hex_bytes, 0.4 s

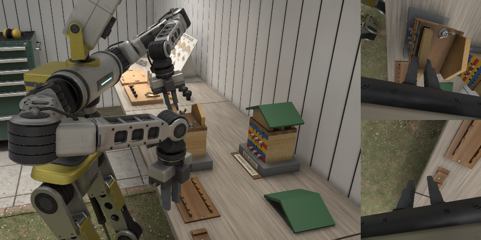R -15 534 695, 0 100 0, 60 0 80, 26. L -19 450 1109, 22 98 2, 94 -21 25, 13. Base. Camera 666, 1 41 91, 100 -1 0

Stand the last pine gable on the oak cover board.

800800800800800800C2A8197F681B80C83D80FECD800800800
